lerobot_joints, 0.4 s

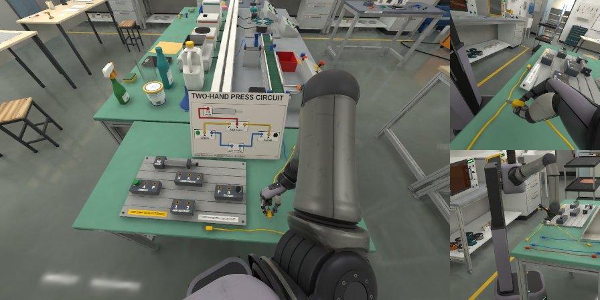R joints 125 31 -32 115 42 -56 -133, 225 -262 61, -53 23 -82, 49 87 -7, 2, tips 13 29 104, 13 50 105, 6 38 53, -9 36 47. Torso joints 823. Base. Camera 118 -35 669, 56 -27 -79, -44 -90 0
{"j1.pos": 125.1, "j2.pos": 30.9, "j3.pos": -31.8, "j4.pos": 115.1, "j5.pos": 41.7, "j6.pos": -56.4, "j7.pos": -133.3, "grip.pos": 3, "thumb_x.pos": 13.2, "thumb_y.pos": 29.0, "thumb_z.pos": 104.2, "index_x.pos": 13.3, "index_y.pos": 50.0, "index_z.pos": 105.2, "middle_x.pos": 5.5, "middle_y.pos": 38.0, "middle_z.pos": 52.8, "ring_x.pos": -8.7, "ring_y.pos": 36.4, "ring_z.pos": 46.8, "t1.pos": 822.8, "forward.pos": 0.0, "left.pos": 0.0, "turn_left.pos": 0.0}

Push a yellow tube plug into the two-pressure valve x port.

{"j1.pos": 136.5, "j2.pos": 23.0, "j3.pos": -15.5, "j4.pos": 132.2, "j5.pos": 57.1, "j6.pos": -31.5, "j7.pos": -136.5, "grip.pos": 0, "thumb_x.pos": 16.8, "thumb_y.pos": 49.8, "thumb_z.pos": 95.6, "index_x.pos": 17.2, "index_y.pos": 28.3, "index_z.pos": 95.3, "middle_x.pos": 5.5, "middle_y.pos": 38.0, "middle_z.pos": 52.7, "ring_x.pos": -8.6, "ring_y.pos": 35.8, "ring_z.pos": 47.2, "t1.pos": 823.0, "forward.pos": -0.1, "left.pos": 0.2, "turn_left.pos": 0.0}
